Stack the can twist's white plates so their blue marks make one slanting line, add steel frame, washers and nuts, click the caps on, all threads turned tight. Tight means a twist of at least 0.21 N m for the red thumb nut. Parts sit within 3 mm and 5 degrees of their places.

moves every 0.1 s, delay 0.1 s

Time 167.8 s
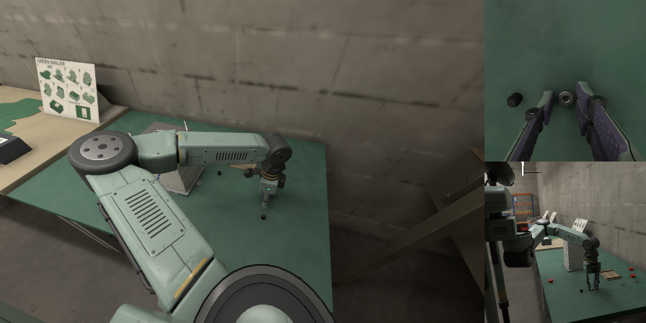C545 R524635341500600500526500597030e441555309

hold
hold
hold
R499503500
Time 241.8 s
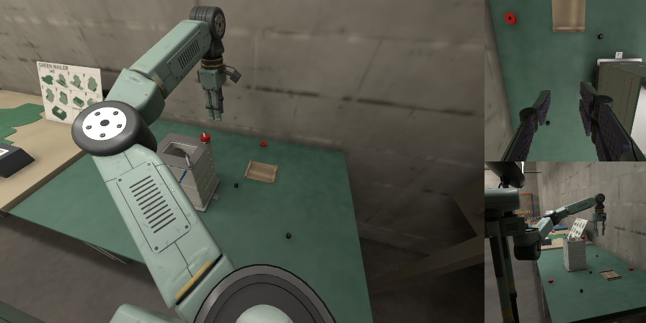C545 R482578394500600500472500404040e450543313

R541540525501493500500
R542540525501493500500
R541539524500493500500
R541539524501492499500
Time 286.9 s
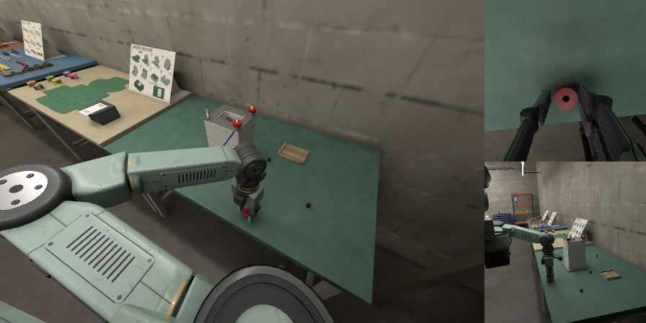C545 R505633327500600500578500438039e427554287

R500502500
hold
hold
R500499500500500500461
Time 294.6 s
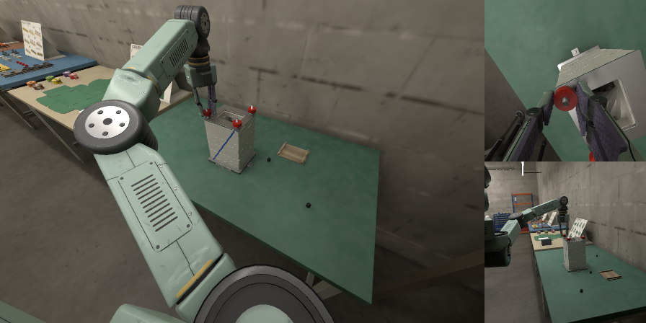C545 R470576396500600500589500545030e450543313

R500501500500560500500
R500501500500560500500
R500501500500562500500
R500501500500561500500
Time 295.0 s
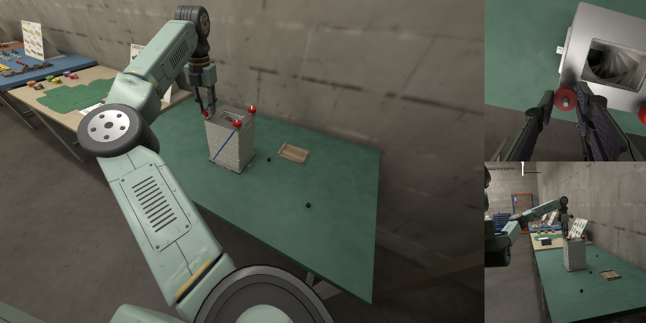C545 R470576397500600500591500460030e450545314

R499501500500561500500e499499498
R499501500500560500500
R500501500500560500500
R500501500500562500500
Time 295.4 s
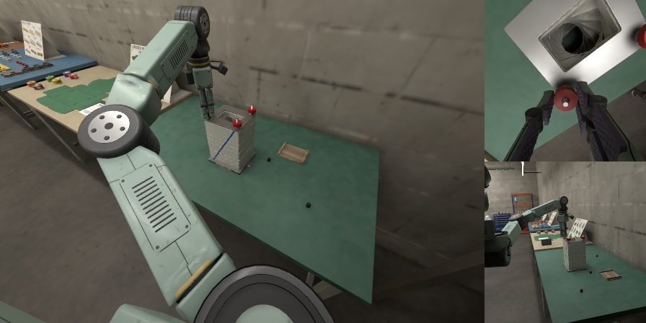C545 R470576397500600500527500404030e450545314

R500501500500561500500
R500501500500560500500e500498499
R500501500500560500500e500494497
R499501500500562500500
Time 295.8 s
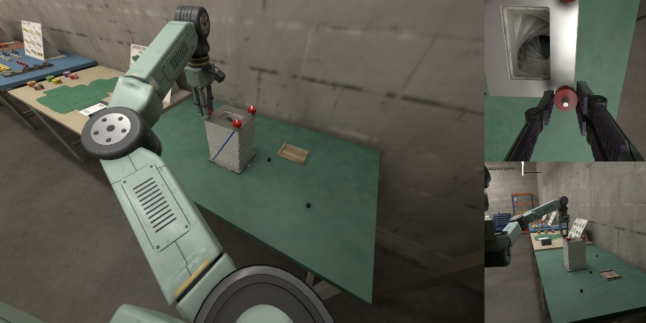C545 R470576397500600500442500418030e450546314

R499501500500560500500
R499501500500557500500
R499501500500536500500
R499501500501513500500
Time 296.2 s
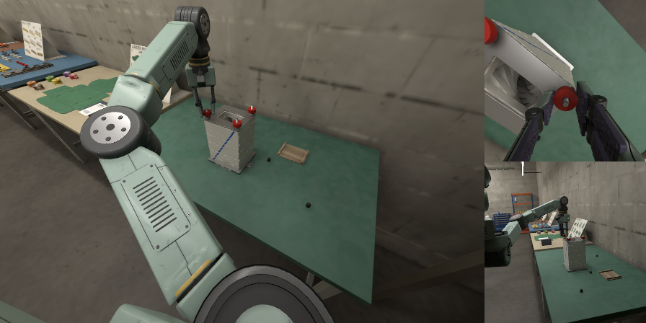C545 R470577397500600500400500493030e450546314

hold
hold
R499501500500499500510
R499501500500499500507
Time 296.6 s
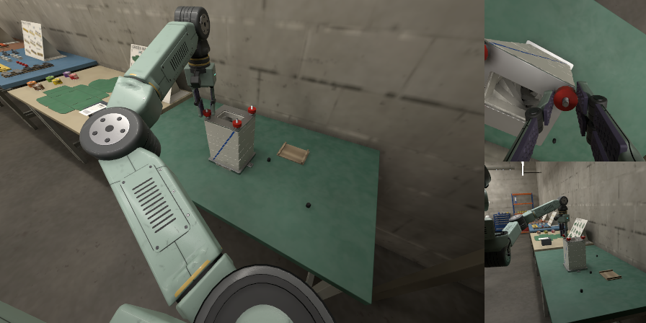C545 R470577397500600500400500505030e449547314

hold
R501500500500500500500
R501499500500496500500
R501499500500476500500
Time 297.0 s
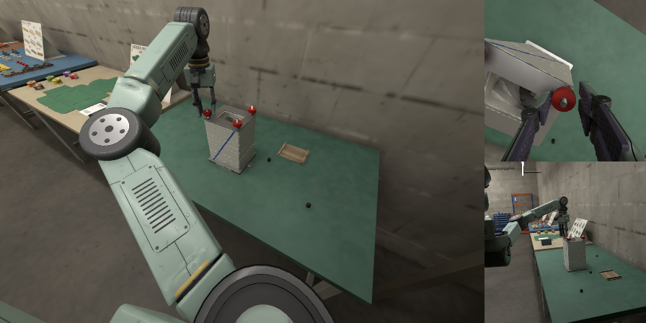C545 R470577397500600500400500504037e449547314

R500500500500454500500
R500500500500442500500
R500500501500441500500
R500500501500440500500
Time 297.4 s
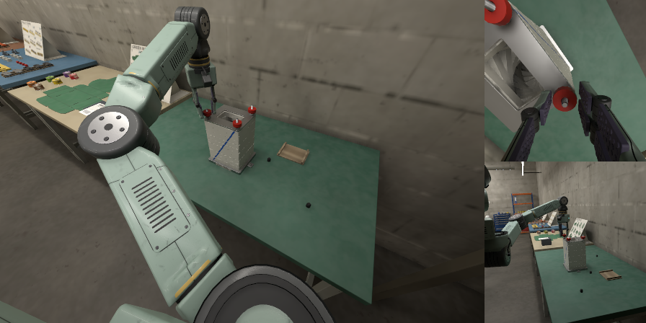C545 R470577397500600500413500450037e449545314

R500500500500439500500
R499500500500441500500
R499500500500440499500
R500500500501440499500
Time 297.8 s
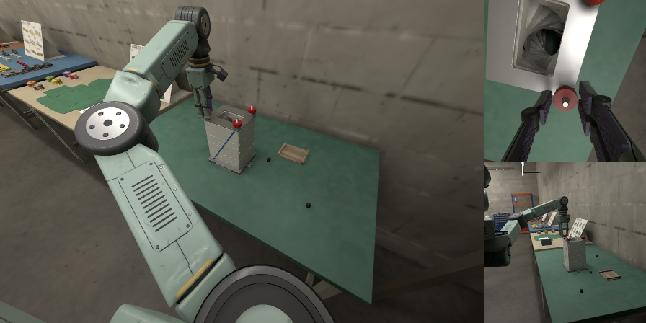C545 R470577397500600500483500402037e450543313

R500500500501441500500
R500500499500440500500
R500500500500440500500
R499500500500440500500
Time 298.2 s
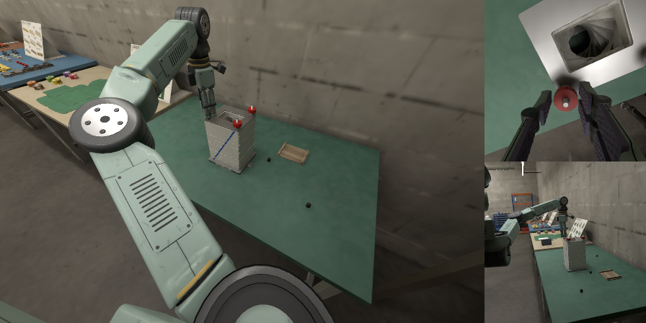C545 R470577397500600500565500424037e450541312

R500499500500441500500
R500499499500440500500
R501500500500441499500
R500500500500441499500
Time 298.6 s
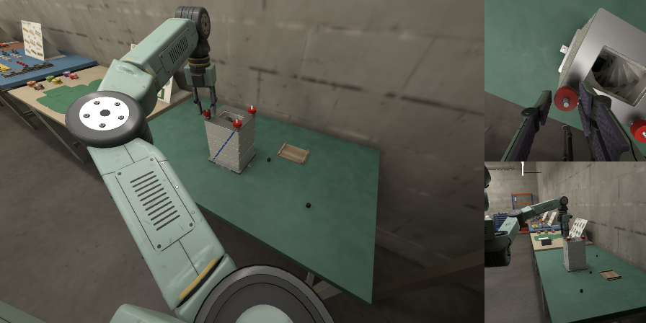C545 R470577397499600500600501502037e451538311

R500500500500441500500
R500500499500440500500
R500500500500439500500
R500500500500440500500e501498499
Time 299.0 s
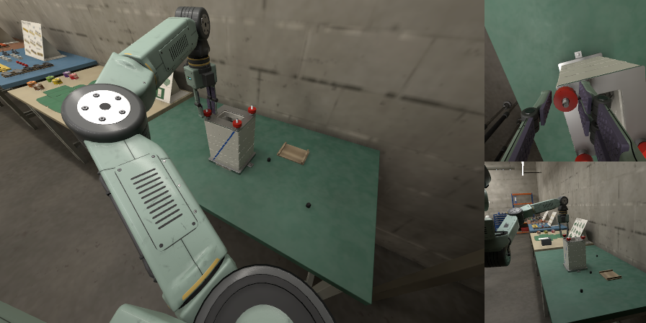C545 R470577396500600500563500578037e452535310

R500500500500440500500
R500500500500440500500e500500500
R500500500500439500500e499502500
R501500500500440500500
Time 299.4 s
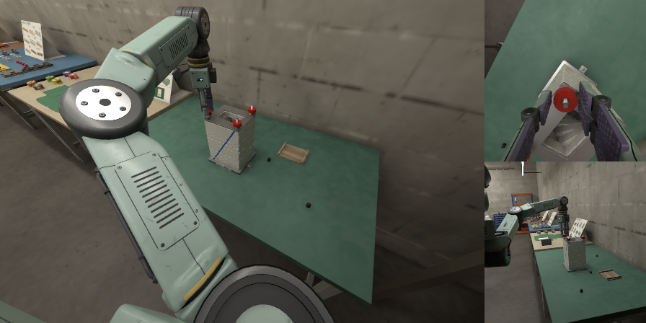C545 R470577396500600500481500598037e453534310

R500500500500445500463
R500499500500464500500
R500500500
R500501500500498500500
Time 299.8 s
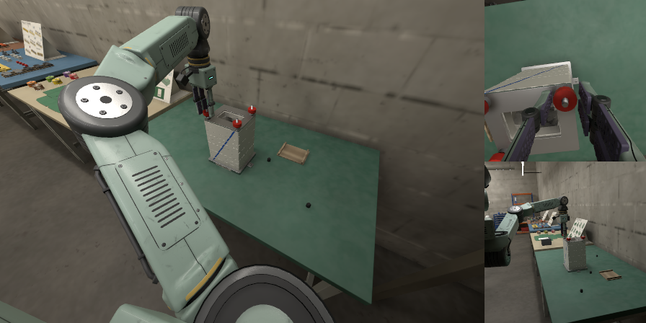C545 R470577396500600500420500560033e453533310

hold
hold
R500501501
hold
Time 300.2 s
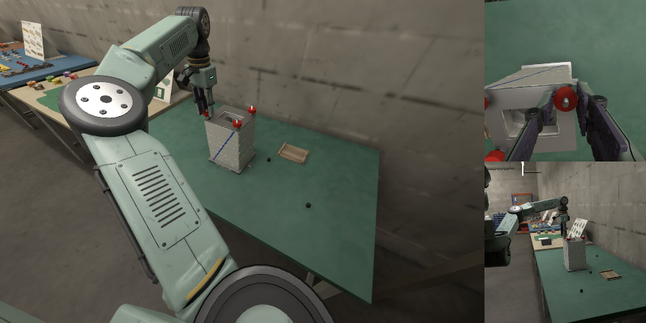C545 R470577396500600499419500558030e453533309

R500501501500504500500
R500501501500525500500
R500501501500547500500
R500501500500557500500
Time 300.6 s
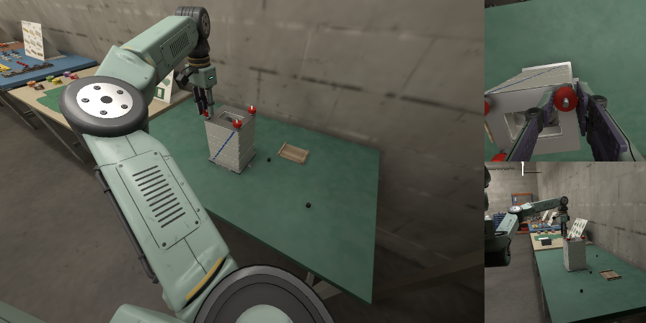C545 R470577396500600499428500569030e453533310

R500501500500560500500
R500501500500561500500
R500501500500561500500
R500501500500561500500
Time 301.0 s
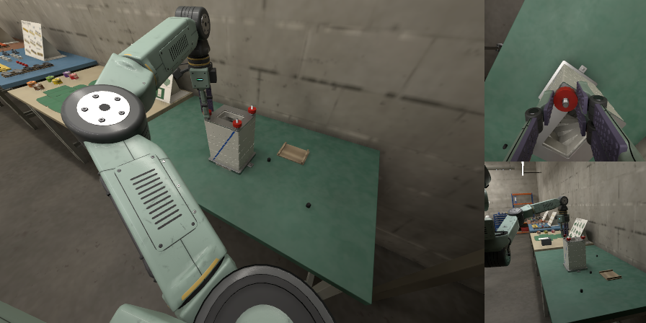C545 R470577396500600500504500600030e452536310

R500501500500562500500
R500501500500560500500
R500501500500560500500
R500501500500560500500
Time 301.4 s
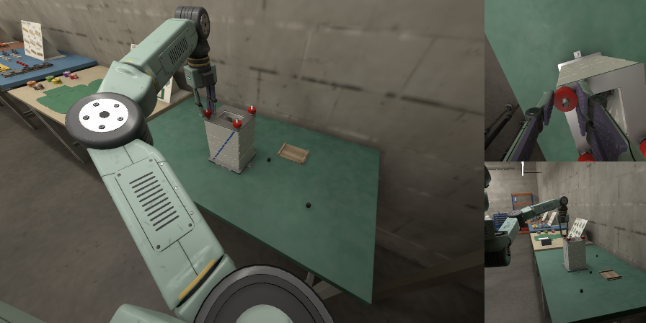C545 R470577397500600500581500559030e450540311

R500501499500560500500
R500501499500560501500
R499501499500560501500
R499501499500561501500
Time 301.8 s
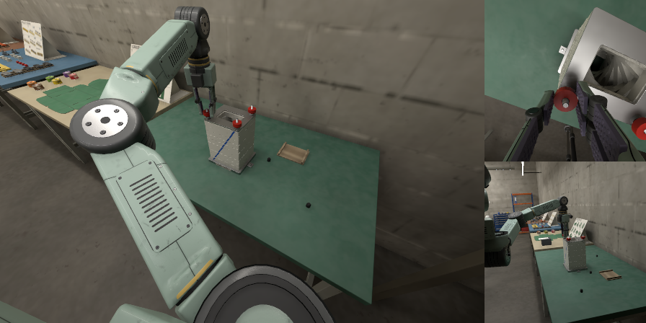C545 R470577397500600501597500476030e450542312

R499501499500560501500
R499501500500561501500
R499501500500560501500
R499501500500560501500
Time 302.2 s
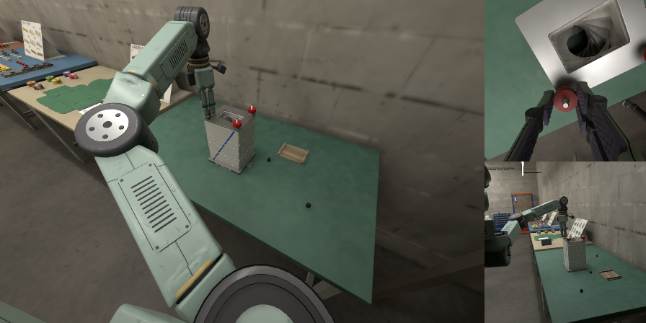C545 R470577397501600500542500409030e450545313

R499501500501560501500
R499501500501561501500
R499501500501560501500e499500499
R499501500501561500500e499496498
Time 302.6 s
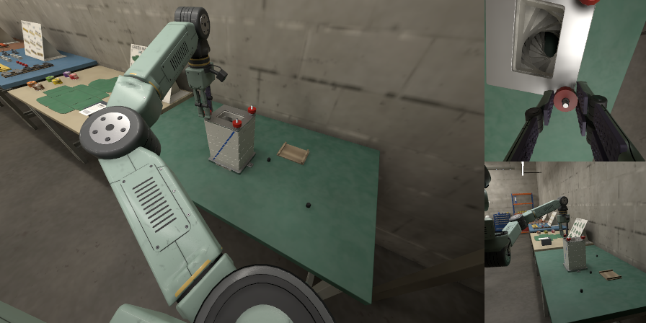C545 R470577397500600500457500410030e449546314

R499501500500560500500
R499501501500560500500
R499501501500555500500
R499501501501535500500
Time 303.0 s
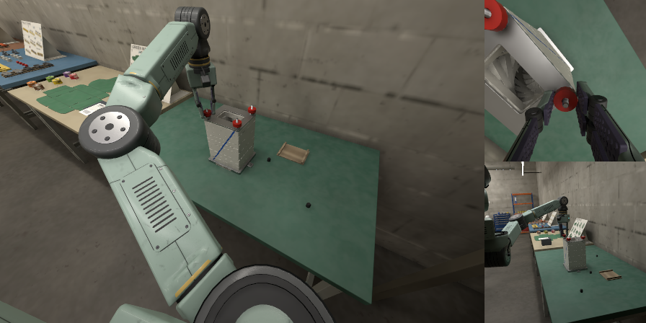C545 R470577396500600499403500477030e450546314

R499501501501514500500
hold
R499501501500500500500
hold
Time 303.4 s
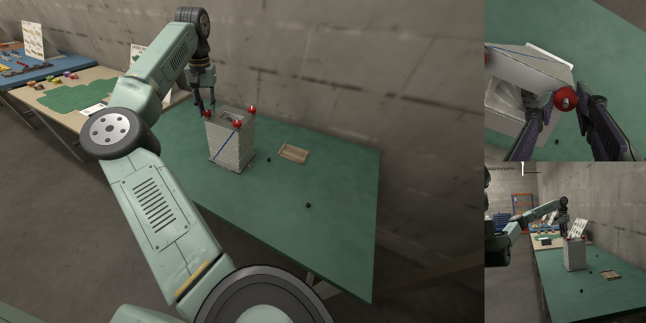C545 R470577396500600500400500508030e449547314

hold
R500501501500499500510
R500501501500499500507
hold
R500500500
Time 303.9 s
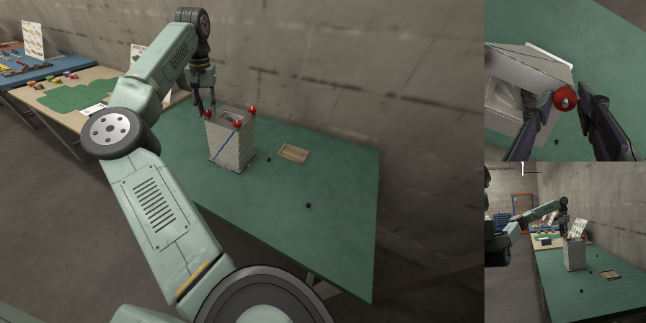C545 R470577397500600500400500508037e449547314

R500499500500496500500
R500499500500476500500
R500500500500453500500
R500500500500442500500
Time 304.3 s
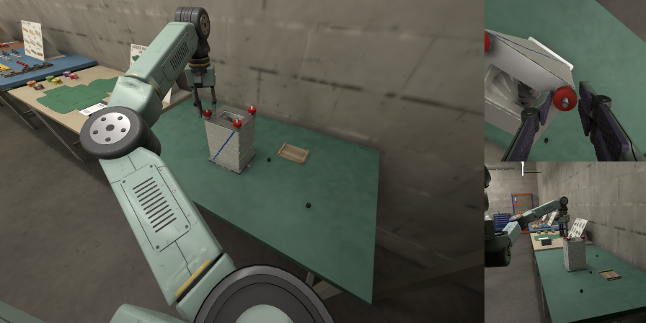C545 R470577397500600500401500485037e450546314

R500500500500439500500
R500500500500439500500
R500500500500439500500
R499500500500439500500
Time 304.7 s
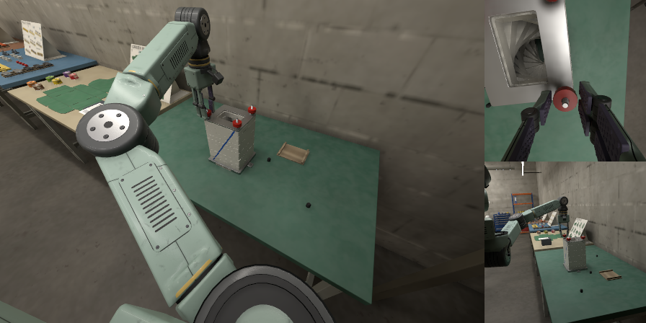C545 R470577397500600500448500414037e450545313

R499500500501439500500
R500500500501439500500
R500500500500440500500
R500500500500440499500
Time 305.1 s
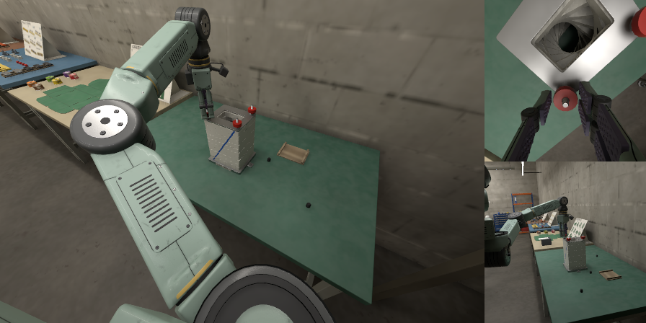C545 R470577397500600500534500406037e450542312

R500500500500439499500
R499500500500440500500
R499499500500439500500
R500500499500441500500
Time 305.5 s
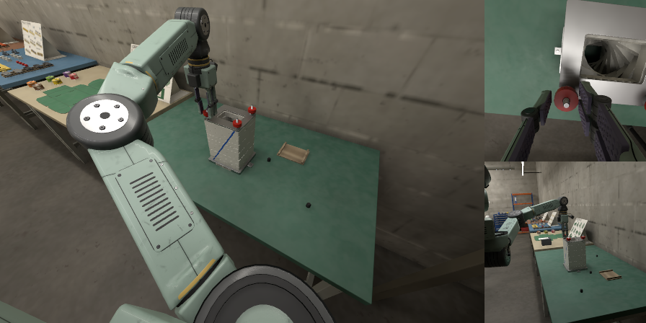C545 R469577397500600500594500467037e450540312

R500500499500439500500
R500500500500439500500
R501500500500441500500
R501500500500441500500
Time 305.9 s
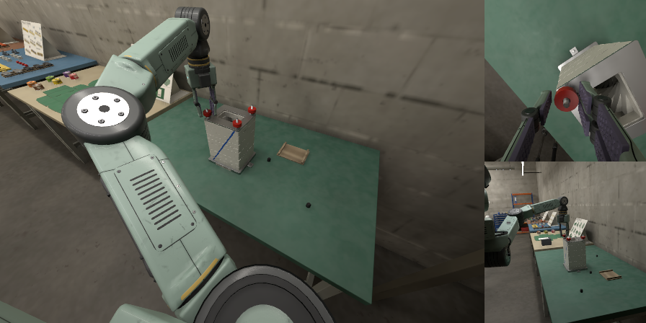C545 R469577396500600500585500552037e451537310

R500500500500440500500e502495498
R500499500501440500500e500499499
R500500500500440500500
R500500500500440499500e499501500
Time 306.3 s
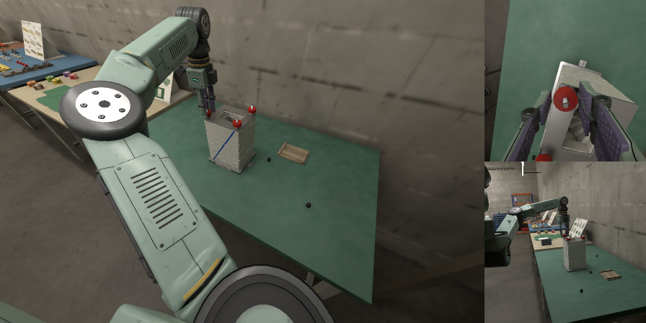C545 R470577396500600500513500599037e452534310

R500500500500440500500
R500500500500439500500e500498499
R501500500500444500463
R500500500500464500500
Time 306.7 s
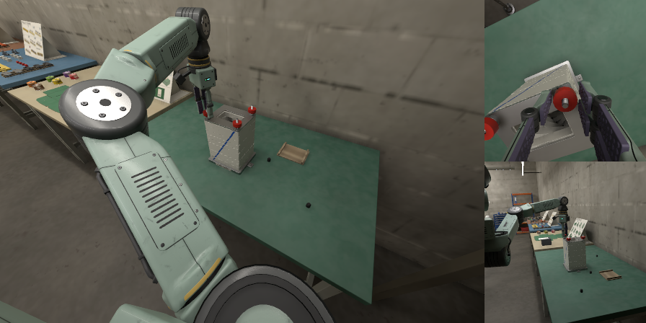C545 R470577396500600500432500574037e453534310

R500500500500487500500
hold
hold
hold
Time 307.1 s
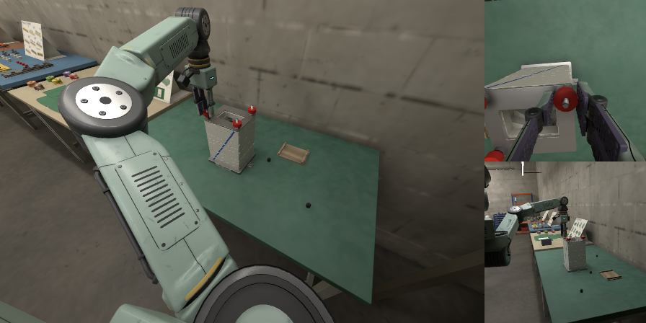C545 R470577396500600500418500558030e453533309

R500500501500504500500
R500500501500525500500
R500500500500547500500
R500500500500558500500
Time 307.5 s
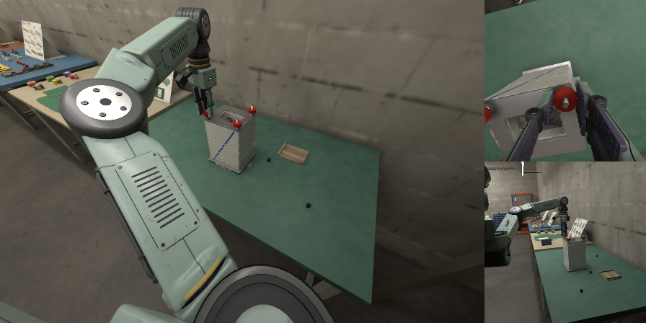C545 R470577396500600499434500575030e453534310

R500500500500561500500
R500500500500561500500
R500500500500560500500
R500500500500559500500
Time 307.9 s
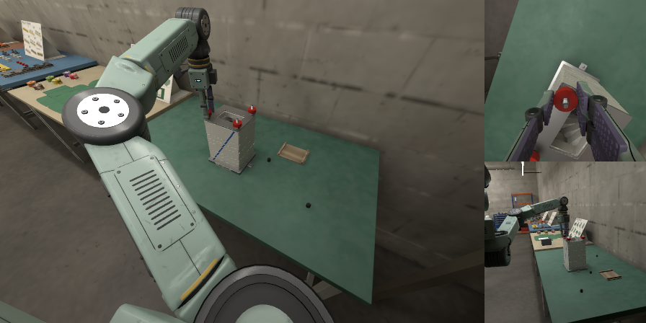C545 R470577396500600500517500599030e451537310

R500500500500559500500
R500500500500561500500
R500500500500560500500
R500500500500561500500
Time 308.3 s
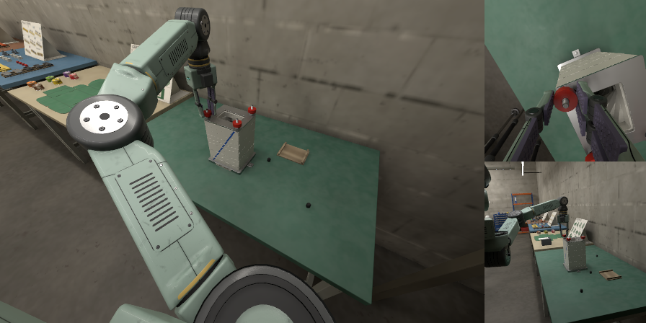C545 R470577397500600500586500551030e450540311

R500500500500561500500
R500500500500560500500
R499500500500561501500
R499500499500560501500
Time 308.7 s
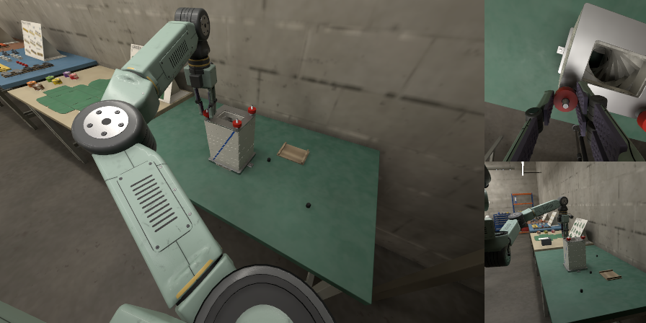C545 R470577397500600500594500465030e450543313

R499500500500561501500
R499500500500560501500
R499500500500561501500
R499500500500561501500
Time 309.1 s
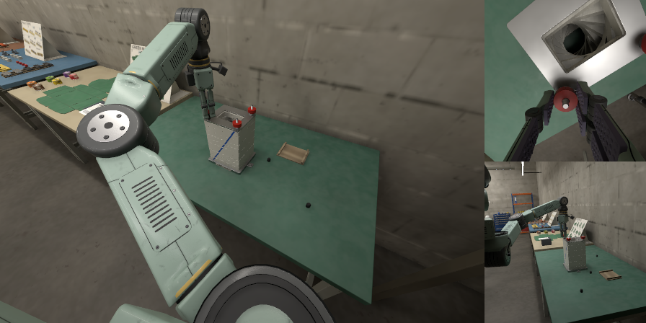C545 R470577397500600500532500405030e449545314

R499500500501560500500
R499500500501559500500
R499500500501560500500e499500499
R499500500501559500500e499497497
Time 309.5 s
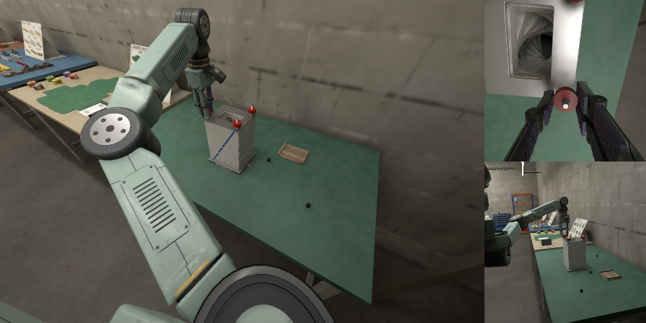C545 R470577397501600500447500415030e449547314

R499500500501560500500
R499500500501562500500
R499500500501556500500
R499500501501536500500
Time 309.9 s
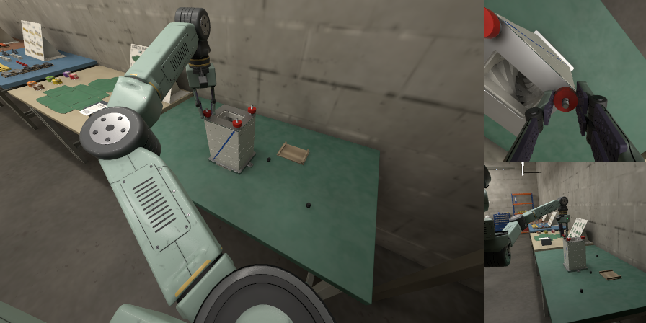C545 R470577396500600499401500486030e449546314

R499500501500514500500
hold
hold
R499500501501500500510
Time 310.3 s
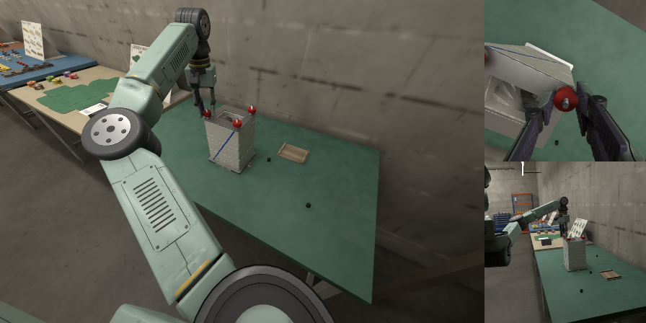C545 R470577396500600499400500508030e449547314

R499500501501500500507
hold
hold
R501500500500495500500
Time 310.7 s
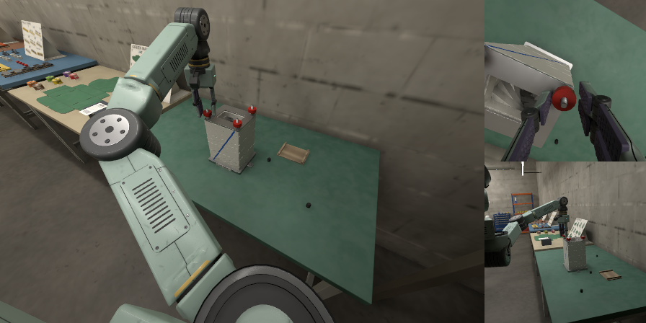C545 R470577397500600500400500508037e449547314

R501500500500475500500
R500500500500453500500
R500500500500442500500
R500500500500441499500
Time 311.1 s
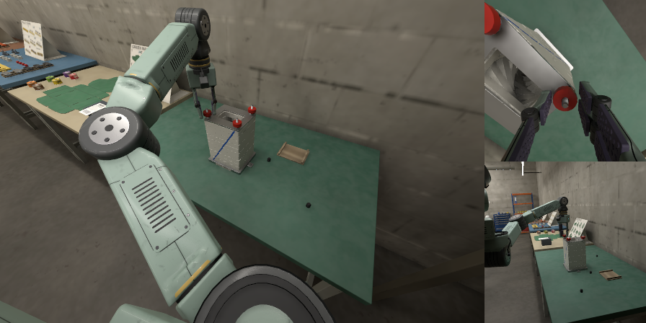C545 R470577397500600500407500463037e449546314

R500500500500439499500
R499500500500439500500
R499500500500439500500
R500500500500440500500
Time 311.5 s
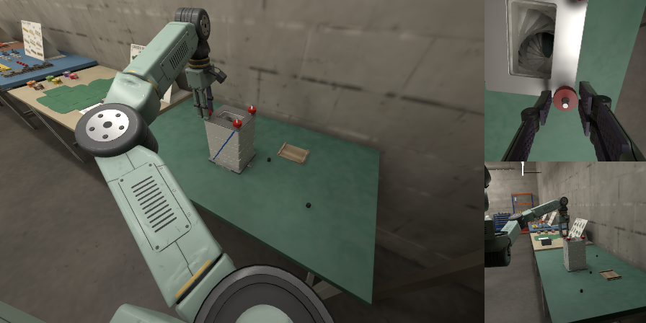C545 R470577397500600500470500405037e449544313

R500500500500441500500
R500500500500440500500
R499500500500440500500
R500500500501440500500
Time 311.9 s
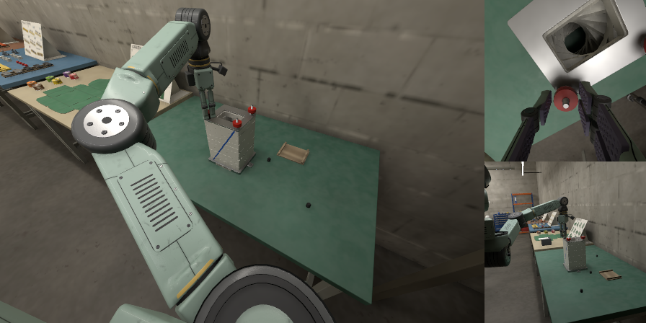C545 R470577397500600500554500416037e450542313

R500500500501440500500
R500500499500440499500
R500499499500439499500e503489496
R500500500500440500500
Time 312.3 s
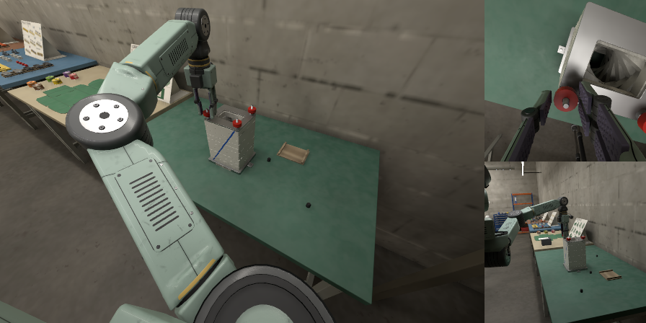C545 R470577396500600500599500489037e450540311

R500500500500441500500
R500500500500439500500
R500500500500438500500
R501499500500440500500e501497498
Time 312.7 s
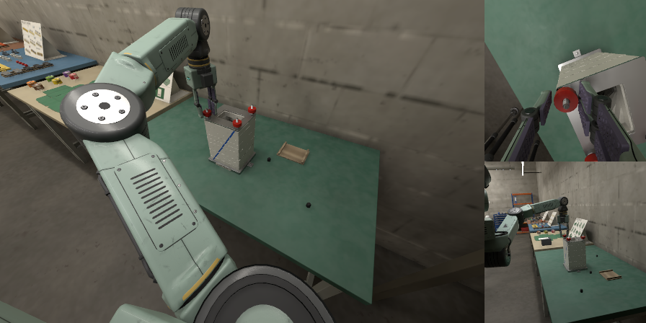C545 R470577396500600500572501569037e452535310

R500500500500439500500e499501500
R500500500500440500500
R500501500500440500500e499502499
R501500500501439500500
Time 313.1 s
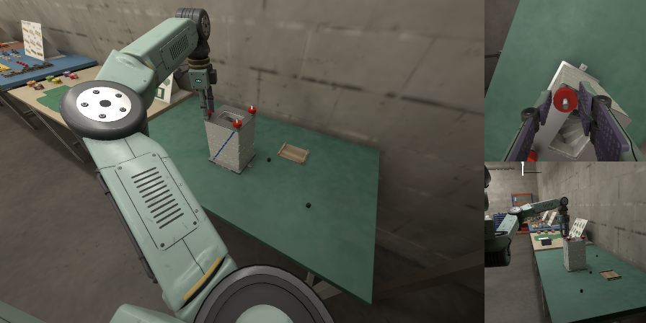C545 R470577396500600499492501600037e452534310

R500500500500441500500
R500499500500443500463
R500499500500463499500
R500500500
